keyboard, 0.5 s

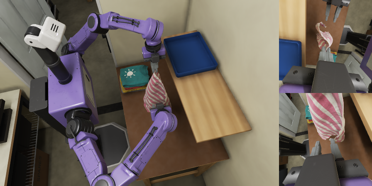R 22 864 440, -12 71 70, 99 0 16, 31. L 13 700 558, 2 99 -14, -99 0 -16, 2. Base. Camera 1223, -7 85 52, 100 8 0

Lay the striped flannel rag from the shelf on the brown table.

R> d4 r14 s35 i3 L> x2
